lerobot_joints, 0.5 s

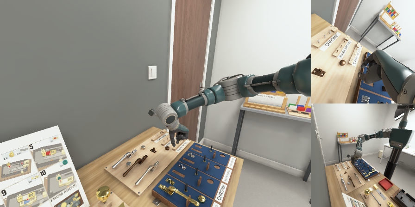R joints 66 45 -89 91 54 -109 152, 503 -285 79, 0 -2 -100, -24 -97 2, 6, tips 15 32 124, 16 62 126, 6 44 74, -10 40 66, -22 39 60. Torso joints 836. Base. Camera 302 313 484, 45 -84 -30, -88 -48 1
{"j1.pos": 66.0, "j2.pos": 44.5, "j3.pos": -89.1, "j4.pos": 90.8, "j5.pos": 54.5, "j6.pos": -108.8, "j7.pos": 152.2, "grip.pos": 7, "thumb_x.pos": 15.4, "thumb_y.pos": 31.7, "thumb_z.pos": 124.2, "index_x.pos": 15.6, "index_y.pos": 62.1, "index_z.pos": 125.6, "middle_x.pos": 6.2, "middle_y.pos": 43.9, "middle_z.pos": 73.7, "ring_x.pos": -10.2, "ring_y.pos": 40.4, "ring_z.pos": 66.0, "little_x.pos": -21.6, "little_y.pos": 39.1, "little_z.pos": 59.8, "t1.pos": 836.0, "forward.pos": 0.0, "left.pos": 0.0, "turn_left.pos": 0.0}

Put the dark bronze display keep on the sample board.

{"j1.pos": 69.4, "j2.pos": 28.8, "j3.pos": -89.2, "j4.pos": 59.7, "j5.pos": 53.2, "j6.pos": -100.4, "j7.pos": 136.7, "grip.pos": 7, "thumb_x.pos": 15.3, "thumb_y.pos": 31.8, "thumb_z.pos": 124.2, "index_x.pos": 15.5, "index_y.pos": 61.9, "index_z.pos": 125.6, "middle_x.pos": 6.3, "middle_y.pos": 44.3, "middle_z.pos": 73.1, "ring_x.pos": -10.3, "ring_y.pos": 40.5, "ring_z.pos": 65.5, "little_x.pos": -21.3, "little_y.pos": 39.1, "little_z.pos": 59.3, "t1.pos": 835.5, "forward.pos": 0.0, "left.pos": 0.0, "turn_left.pos": 0.0}
